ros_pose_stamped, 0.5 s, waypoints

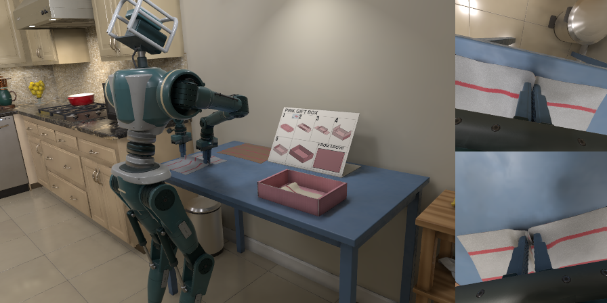R 396 106 829, 0 14 -99, -100 0 0, 10. L 397 313 828, 1 -1 -100, 100 0 1, 2. Base. Camera -709 -1260 1374, 65 71 -28, 72 -69 -7
right_pose: {position: {x: 0.3961, y: 0.1058, z: 0.8289}, orientation: {x: -0.705, y: 0.705, z: 0.048, w: 0.050}}
right_gripper: {position: 0.0104}
left_pose: {position: {x: 0.3971, y: 0.3133, z: 0.8277}, orientation: {x: 0.708, y: 0.706, z: 0.000, w: 0.004}}
left_gripper: {position: 0.0025}
base: {forward: 0.0000, left: 0.0000, turn_left: 0.000}

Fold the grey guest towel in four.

right_pose: {position: {x: 0.4016, y: 0.0997, z: 0.8863}, orientation: {x: -0.705, y: 0.705, z: 0.048, w: 0.049}}
right_gripper: {position: 0.0052}
left_pose: {position: {x: 0.4032, y: 0.3074, z: 0.8861}, orientation: {x: 0.708, y: 0.706, z: -0.005, w: 0.000}}
left_gripper: {position: 0.0008}
base: {forward: 0.0000, left: -0.0001, turn_left: 0.000}
